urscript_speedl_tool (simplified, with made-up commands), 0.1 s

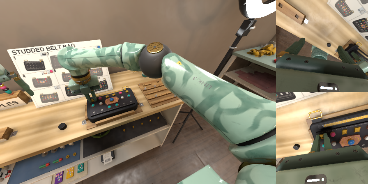R -229 369 329, 0 100 -1, 93 1 36, 13. L -455 261 227, 0 100 0, 74 0 67, 110. Base. Camera 1282, 0 70 72, 100 0 0

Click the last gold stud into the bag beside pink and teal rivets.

right: speedl(in_tool([0.000, 0.000, 0.019, 0.00, 0.00, 0.00]), a=5)
right: rq_move(239)
left: speedl(in_tool([0.000, 0.000, 0.000, 0.00, 0.00, 0.00]), a=5)
left: rq_move(0)
set_base([0.000, 0.000, 0.00])
